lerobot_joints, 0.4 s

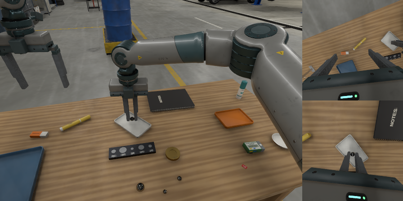R joints 104 7 -105 82 -75 80 -108, 629 44 44, 0 0 -100, 0 -100 0, 19. L joints 117 45 -104 86 109 -97 40, 643 331 198, 0 0 -100, 0 -100 0, 128. Torso joints 598. Camera 144 -3 487, 80 -5 -60, -6 -100 0
{"right_j1.pos": 103.9, "right_j2.pos": 7.2, "right_j3.pos": -104.7, "right_j4.pos": 82.0, "right_j5.pos": -74.5, "right_j6.pos": 79.6, "right_j7.pos": -108.3, "right_grip.pos": 15, "left_j1.pos": 117.5, "left_j2.pos": 44.8, "left_j3.pos": -103.6, "left_j4.pos": 85.9, "left_j5.pos": 108.6, "left_j6.pos": -97.4, "left_j7.pos": 40.0, "left_grip.pos": 100, "t1.pos": 597.7}

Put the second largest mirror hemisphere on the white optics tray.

{"right_j1.pos": 103.6, "right_j2.pos": 7.1, "right_j3.pos": -104.9, "right_j4.pos": 82.0, "right_j5.pos": -75.1, "right_j6.pos": 79.1, "right_j7.pos": -108.1, "right_grip.pos": 14, "left_j1.pos": 117.4, "left_j2.pos": 44.8, "left_j3.pos": -103.6, "left_j4.pos": 85.9, "left_j5.pos": 108.6, "left_j6.pos": -97.4, "left_j7.pos": 40.0, "left_grip.pos": 100, "t1.pos": 597.7}
